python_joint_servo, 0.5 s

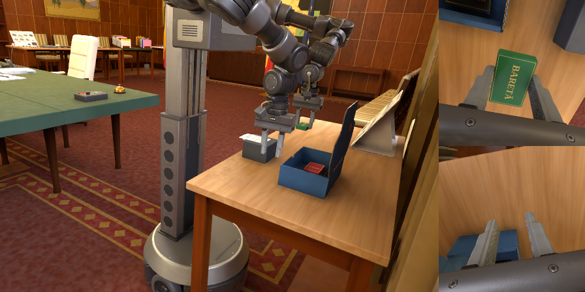R joints 84 35 -119 107 -60 -14 64, 448 -263 154, 1 0 -100, -100 -10 -1, 35. L joints 79 17 -111 107 -70 -17 89, 418 123 153, 1 -1 -100, -100 0 -1, 44. Torso joints 897. Base. Camera 772 -1060 469, -51 79 -35, 83 56 7
right.servo_j([1.474, 0.617, -2.076, 1.872, -1.051, -0.240, 1.113])
right.gripper.move(0.035)
left.servo_j([1.378, 0.295, -1.933, 1.870, -1.214, -0.301, 1.558])
left.gripper.move(0.044)
torso.move(0.897)
base.move(0.000, 0.000, 0.000)

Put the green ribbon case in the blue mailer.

right.servo_j([1.513, 0.604, -2.092, 1.872, -1.037, -0.218, 0.761])
left.servo_j([1.373, 0.254, -1.925, 1.797, -1.211, -0.276, 1.530])
left.gripper.move(0.040)
base.move(0.001, 0.000, 0.000)
